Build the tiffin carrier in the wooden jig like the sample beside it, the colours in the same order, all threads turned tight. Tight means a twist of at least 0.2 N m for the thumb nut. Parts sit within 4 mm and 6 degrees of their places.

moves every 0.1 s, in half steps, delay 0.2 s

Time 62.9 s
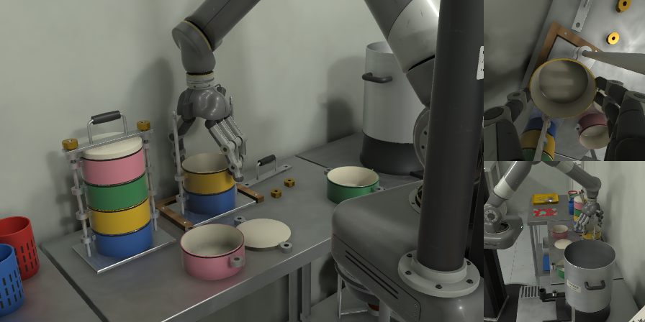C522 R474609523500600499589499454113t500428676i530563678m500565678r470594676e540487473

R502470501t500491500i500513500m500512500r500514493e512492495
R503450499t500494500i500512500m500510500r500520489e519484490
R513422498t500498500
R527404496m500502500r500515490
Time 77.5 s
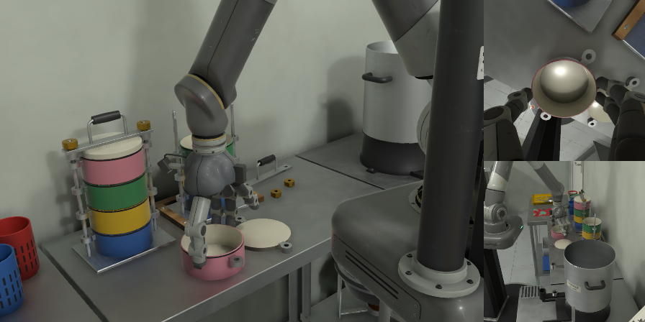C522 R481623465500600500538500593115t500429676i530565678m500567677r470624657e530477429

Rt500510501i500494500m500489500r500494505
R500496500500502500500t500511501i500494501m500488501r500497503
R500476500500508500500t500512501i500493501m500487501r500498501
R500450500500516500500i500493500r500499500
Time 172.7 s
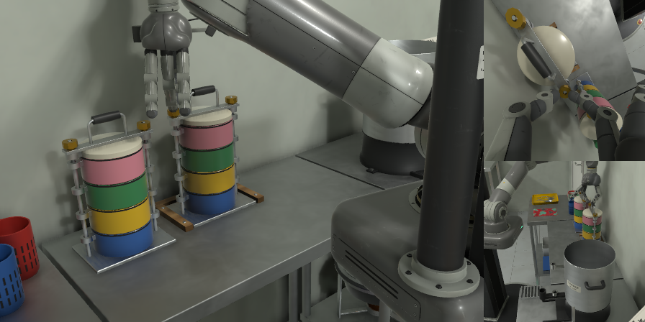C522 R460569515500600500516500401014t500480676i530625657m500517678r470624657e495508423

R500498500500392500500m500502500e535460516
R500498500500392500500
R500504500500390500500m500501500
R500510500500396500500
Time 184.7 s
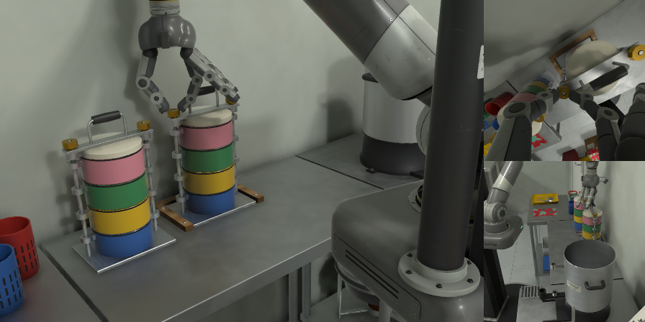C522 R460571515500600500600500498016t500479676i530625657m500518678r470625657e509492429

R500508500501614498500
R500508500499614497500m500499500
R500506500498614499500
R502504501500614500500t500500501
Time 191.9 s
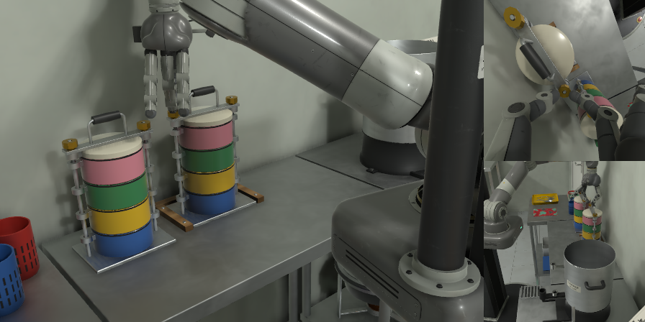C522 R460569515500600500506500400016t500479675i530625657m500519679r470625657e493510422

R503498499500454500500
R501500498500406500500
R503498499500392500500
R503498499500390500500
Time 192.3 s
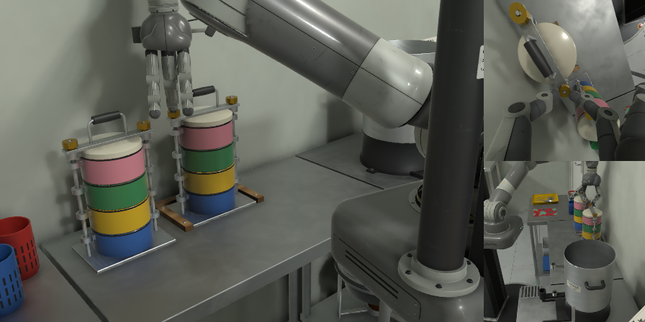C522 R460570515500600500521500402016t500479675i530625657m500518678r470625657e495508423

R500500500500390500500
R500500500500390500500
R500506500500392500500
R500512500502408501500
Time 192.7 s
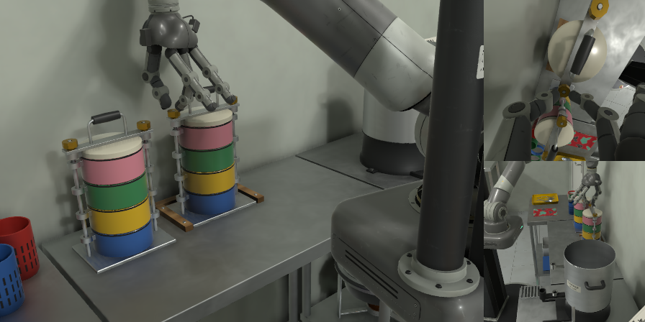C522 R460569514500600500582500442016t500479676i530625657m500518678r470625657e504496426

R500512500502486501500
R500510500500568500500e469528481
R498508499500606500500e453544473
R498506499500614500500m500500501e455548474
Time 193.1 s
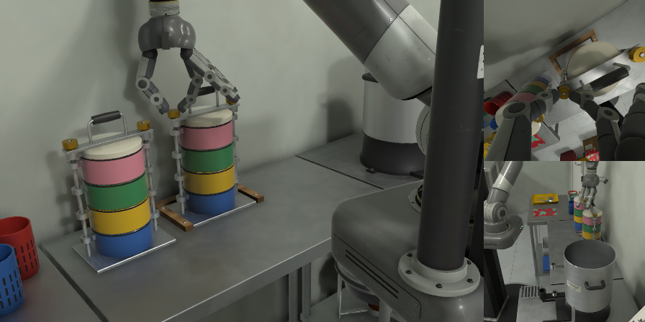C522 R460571515500600501600500503016t500479676i530625657m500518678r470625657e510491430

R500506500500614500500
R500506500500612500500t500500501
R500506500500612500500
R500506500500614500500
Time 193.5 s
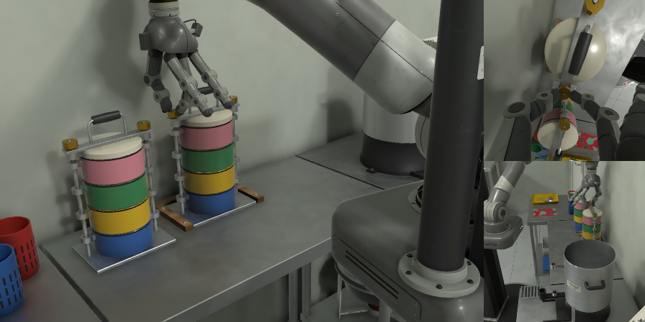C522 R460571514500600501577500437017t500479675i530625657m500520678r470625657e501500424

R500502500500614500500
R498498499499596502500m500498499
R498492499498518499500m500497499e492512503
R502486501498436499500e520464509
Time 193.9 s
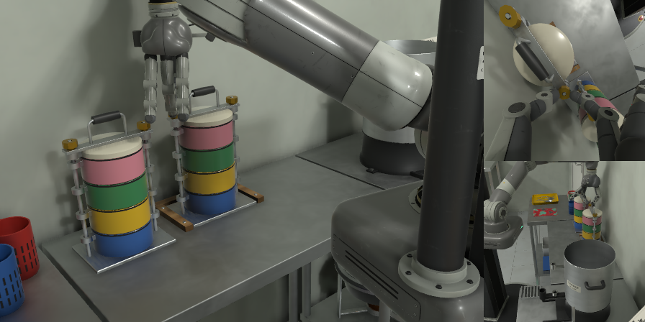C522 R460571514500600501492501400018t500479676i530625657m500520679r470625657e492513421

R502490501499398502500
R502498501500390500500m500501500
R500502500500390500500t500500499m500501500
R498500499500390500500
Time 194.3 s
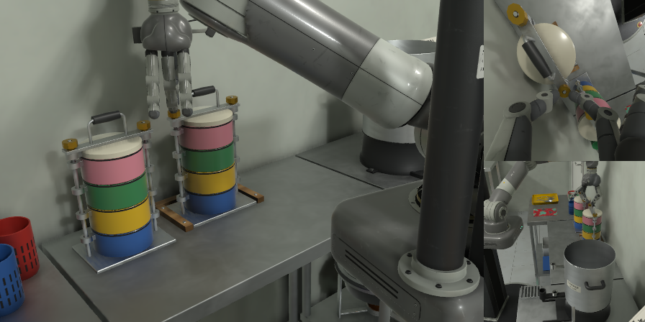C522 R460570514500600500520500402016t500479676i530625657m500518678r470625657e495508422

R500496500500390500500
R500498500500390500500
R500506500500392500500
R502510501500408500500
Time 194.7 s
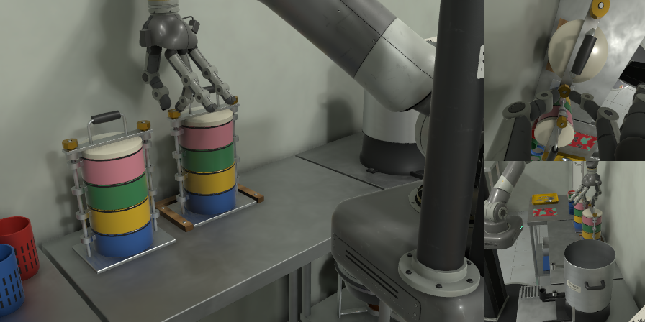C522 R460570514500600500587500451016t500479676i530625657m500519678r470625657e504497426

R500510500502486501500
R500510500502570501500e471526478
R498510499500606500500e456542472
R496508498499612502500e455548474
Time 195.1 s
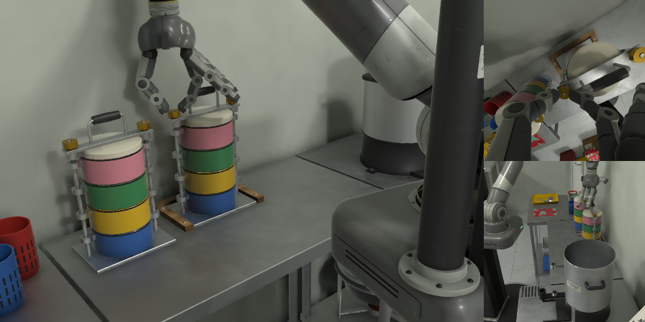C522 R460571515500600500600500503016t500479676i530625657m500518678r470625657e509491430

R498506499499614502500
R498506499500614500500
R498506499500612500500t500501501m500498500
R498504499500612500500m500497500
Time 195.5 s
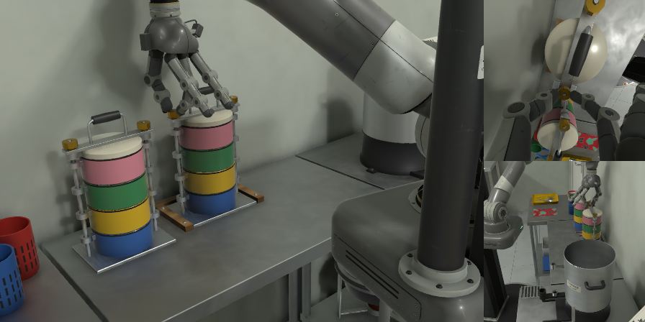C522 R460572515500600500570500428018t500479675i530625657m500520678r470625657e500501424

R497500501500612500500
R497496501500596500500
R498492499500518500500m500496499
R500488500498436499500
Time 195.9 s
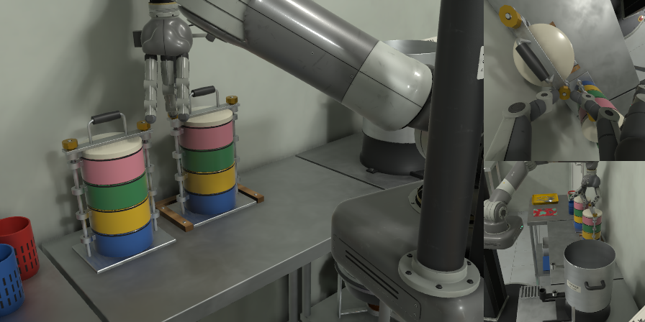C522 R460571515500600501492501400019t500479676i530625657m500521679r470625657e492513421

R502490501497398501500m500496499
R502498501499390502500m500499500e536446510
R498500499500390500500t500500499m500501500
R498500499502390501500
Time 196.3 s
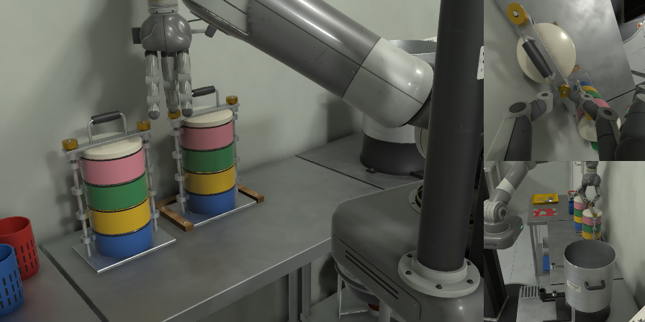C522 R460570514501600500509500400015t500479677i530625657m500518678r470625657e495508423

R502498501502390501500
R502498501500392500500m500501500
R500504500500392500500
R500512500500406500500
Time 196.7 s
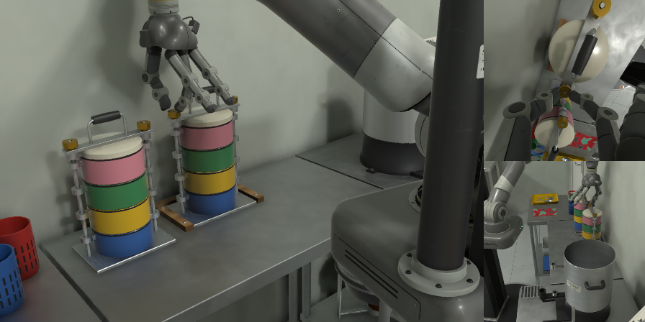C522 R460570515500600500587500451015t500479676i530625657m500518678r470625657e504497426

R500512500500486500500
R500510500500570500500
R498510499500606500500e457542470
R499508497500614500500
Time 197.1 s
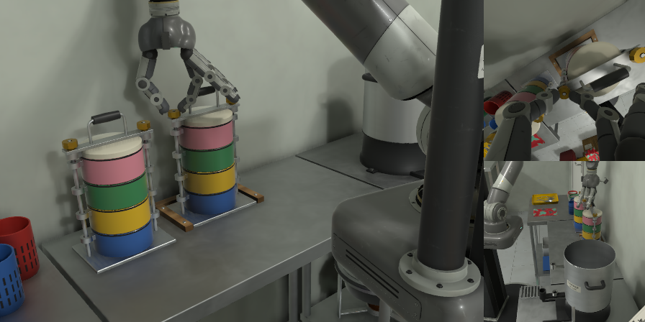C522 R460571515500600500600500503016t500479676i530625657m500518677r470625657e509491430

R496506498500614500500m500500501
R498506499500612500500
R498506499500614500500
R498506499500614500500t500501501
